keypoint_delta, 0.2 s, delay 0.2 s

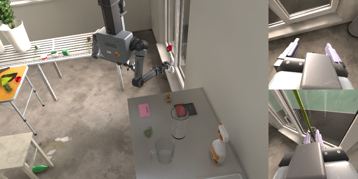R 262 1483 1916, 70 26 66, 69 0 -73, 17. L -94 1635 2036, 78 62 5, -18 29 -94, 94. Base. Camera 2153, -7 69 72, 99 11 0

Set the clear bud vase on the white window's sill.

R500539500504499496496499504 L500538500 B500500500
